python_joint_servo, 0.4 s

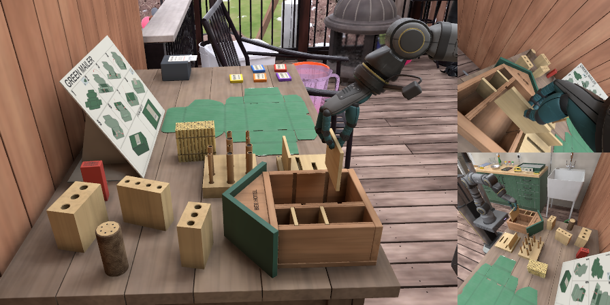R joints -15 -3 -25 88 7 59 -14, 489 -49 1028, 0 0 -100, 100 2 0, 2, tips 13 33 104, 18 48 105, 4 48 105. Torso joints 373. Base. Camera 665 647 1400, 3 -87 -49, -100 -2 -3
arm.servo_j([-0.263, -0.046, -0.440, 1.531, 0.121, 1.022, -0.237])
arm.gripper.move(0.002)
arm.move_thumb(0.013, 0.033, 0.104)
arm.move_index(0.018, 0.048, 0.105)
arm.move_middle(0.004, 0.048, 0.105)
torso.move(0.373)
base.move(0.000, 0.000, 0.000)

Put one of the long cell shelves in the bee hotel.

arm.servo_j([-0.276, -0.070, -0.418, 1.585, 0.090, 0.988, -0.201])
arm.gripper.move(0.000)
arm.move_thumb(0.014, 0.045, 0.100)
arm.move_index(0.018, 0.040, 0.101)
arm.move_middle(0.004, 0.043, 0.103)
